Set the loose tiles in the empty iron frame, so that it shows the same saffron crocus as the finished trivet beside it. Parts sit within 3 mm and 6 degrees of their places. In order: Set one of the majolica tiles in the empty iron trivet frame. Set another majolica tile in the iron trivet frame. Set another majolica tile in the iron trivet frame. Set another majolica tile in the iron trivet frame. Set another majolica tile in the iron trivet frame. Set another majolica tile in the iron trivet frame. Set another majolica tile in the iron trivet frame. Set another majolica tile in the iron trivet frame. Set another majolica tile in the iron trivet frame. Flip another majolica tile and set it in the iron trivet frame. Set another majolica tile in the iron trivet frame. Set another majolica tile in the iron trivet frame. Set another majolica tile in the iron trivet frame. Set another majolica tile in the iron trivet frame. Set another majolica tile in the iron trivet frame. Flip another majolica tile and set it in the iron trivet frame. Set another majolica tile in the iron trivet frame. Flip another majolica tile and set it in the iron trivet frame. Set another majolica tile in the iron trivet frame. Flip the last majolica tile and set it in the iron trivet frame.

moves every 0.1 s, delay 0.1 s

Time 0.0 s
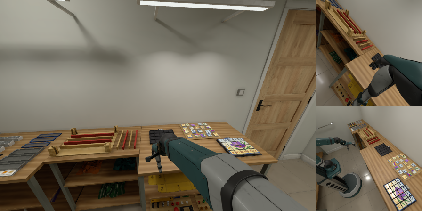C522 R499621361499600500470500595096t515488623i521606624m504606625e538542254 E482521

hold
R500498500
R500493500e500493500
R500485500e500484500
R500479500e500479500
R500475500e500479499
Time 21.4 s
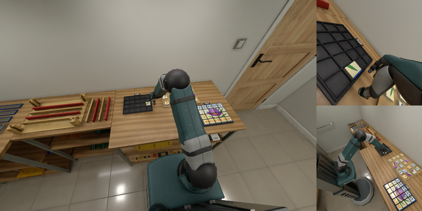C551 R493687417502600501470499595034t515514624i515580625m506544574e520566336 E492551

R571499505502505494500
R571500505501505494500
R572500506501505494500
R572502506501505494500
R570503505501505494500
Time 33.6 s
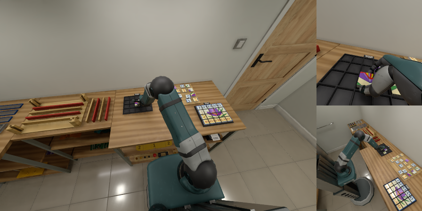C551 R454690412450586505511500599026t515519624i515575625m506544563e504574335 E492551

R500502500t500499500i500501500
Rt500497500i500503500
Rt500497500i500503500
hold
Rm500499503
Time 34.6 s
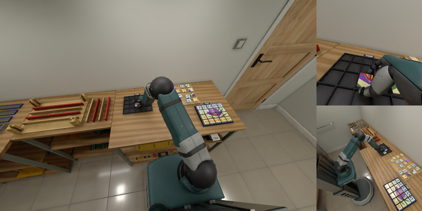C551 R454690412450586505511500599033t515514624i515580625m506544570e504574335 E492551

R534492516501501494500
R549494523501501492500
R558495527501502491500
R562496529500502490500
R564497529500501490500
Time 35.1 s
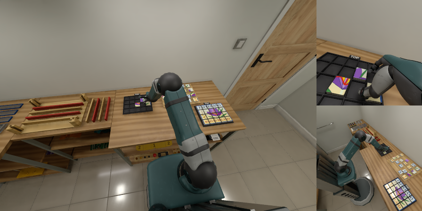C551 R474686421460591508513497599034t515513624i515581625m506544574e513571337 E492551

R564498529500501490500
R564499529499501490500
R565499530499501490500
R565500530498501490500
R564501530498500491500
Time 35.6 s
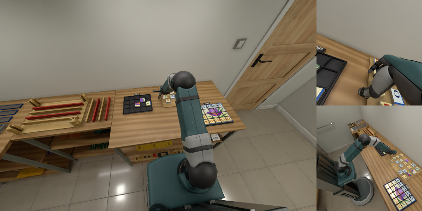C551 R507685436477597507514496599034t515513624i515581625m506544574e528573343 E492551

R564502529498500491500
R564503529498499491500
R562503528497499491500
R551504523498499493500
R538504517499499495500
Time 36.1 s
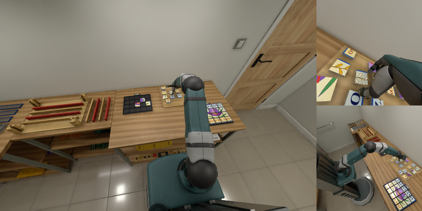C551 R541687452493600501513499599034t515513624i515581625m506544574e542585349 E492551

R521502509
R508501503500500499500
R501500500
hold
hold
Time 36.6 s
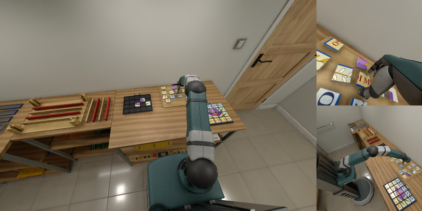C551 R552688456498600500512500599034t515513624i515581625m506544574e546591351 E492551

R500505500
R500510499t500501500i500499500
R500510499t501505500i501495500m500500499
R500506500t500505500i500495500m500500501
Rt500512500i500488500
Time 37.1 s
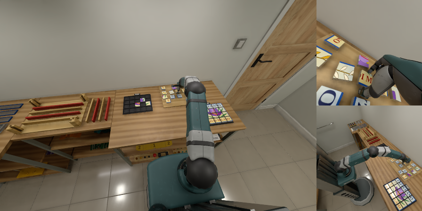C551 R552691456498600500512500599031t515515624i515578625m506544574e546593351 E492551

Rt500511500i500488500m500500501
Rt500501500i500498500
Rt500504499i501495499m500500498
Rt501508498i502491498m500500497
R500500500500502501500t501510498i501490498m500500497
R501500499502512508500t501513498i501488498m500500497
